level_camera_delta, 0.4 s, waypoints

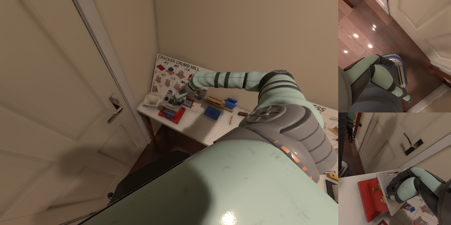R 63 568 433, 3 100 0, -100 3 -3, 17, tips 12 24 104, 18 54 105, 4 53 105. L -262 944 -20, 34 51 79, 25 -86 44, 81, tips 13 10 103, 18 -89 104, 3 -90 105. Base. Head -29 57. Camera 1562, 0 84 54, 100 0 0

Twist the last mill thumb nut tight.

R498501498500588502485t503514496i499490497m500494498 L500500500500500500500t500500500 B501501500
